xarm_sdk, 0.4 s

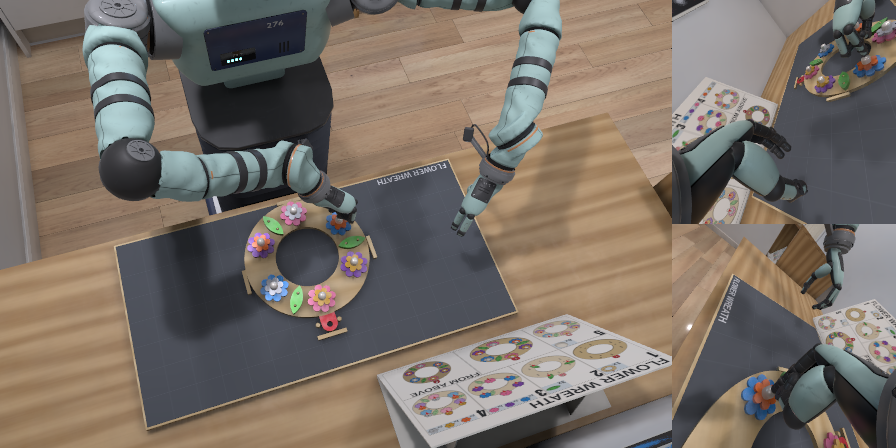R 395 83 71, 0 -1 -100, 57 82 -1, 0, tips 18 37 67, 15 39 104, 5 37 62. L 488 312 117, 0 0 -100, -71 71 0, 40, tips 12 -13 105, 20 -66 105, 5 -66 105. Base. Camera 848 -120 1128, -38 17 -91, 30 95 5
right.set_servo_cartesian([395.4, 83.5, 70.7, -179.6, 0.0, 145.0])
right.set_gripper_position(0)
right.move_thumb(18.0, 37.0, 67.4)
right.move_index(15.0, 39.4, 104.4)
right.move_middle(5.1, 36.9, 62.5)
left.set_servo_cartesian([488.4, 311.9, 117.0, -179.9, 0.1, -135.1])
left.set_gripper_position(420)
left.move_thumb(12.1, -13.3, 104.8)
left.move_index(19.7, -65.6, 105.3)
left.move_middle(4.9, -65.8, 104.9)
base.move(0.0, 0.0, 0.0)

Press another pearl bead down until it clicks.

right.set_servo_cartesian([396.7, 83.5, 59.8, -179.9, 0.0, 144.9])
right.move_thumb(18.0, 37.1, 67.0)
right.move_index(14.8, 41.0, 104.9)
right.move_middle(5.0, 36.7, 62.3)
left.set_servo_cartesian([487.8, 311.3, 117.4, -180.0, 0.1, -135.0])
left.move_thumb(12.2, -13.3, 104.8)
left.move_index(19.7, -65.7, 105.3)
base.move(0.1, -0.1, 0.0)
